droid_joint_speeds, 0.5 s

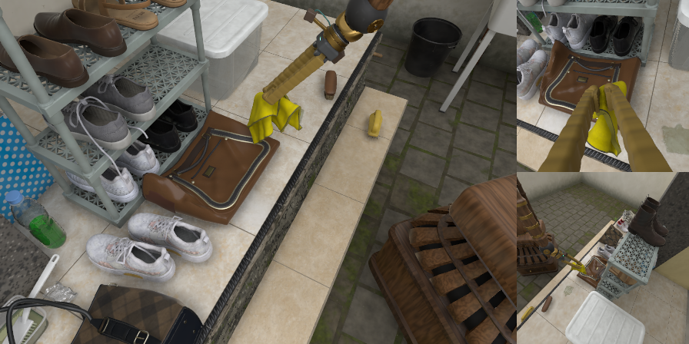R joints -37 33 128 -60 -29 -147, 588 592 253, 16 65 -75, 93 -34 -10, 7. Camera -151 866 930, 57 -18 -80, -29 -96 1

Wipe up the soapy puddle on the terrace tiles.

[0.22, 0.22, -0.03, 0.20, -0.09, -0.25, 0.96]
